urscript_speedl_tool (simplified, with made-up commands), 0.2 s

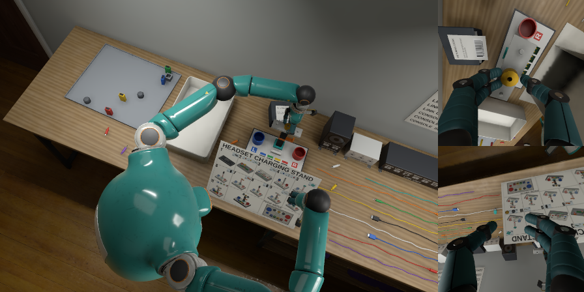R 363 1163 310, 13 97 21, -87 1 49, 47, tips 0 -33 146, 12 31 146, -12 31 146. L 364 1265 678, -3 100 -2, -4 -2 -100, 30, tips 0 24 146, 12 -23 147, -12 -23 146. Base. Camera 1492, 5 91 42, 100 -6 0

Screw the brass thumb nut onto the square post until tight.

right: speedl(in_tool([0.000, 0.000, 0.000, 0.00, 0.00, 0.00]), a=5)
right: rq_move(161)
right: set_thumb([0.000, 0.000, 0.000])
right: set_index([0.000, 0.000, 0.000])
right: set_middle([0.000, 0.000, 0.000])
left: speedl(in_tool([0.004, -0.002, 0.001, 0.01, 0.01, -2.18]), a=5)
left: rq_move(192)
left: set_thumb([0.000, 0.000, 0.000])
left: set_index([0.000, -0.008, 0.001])
left: set_middle([0.000, 0.000, 0.000])
set_base([0.000, 0.000, 0.00])
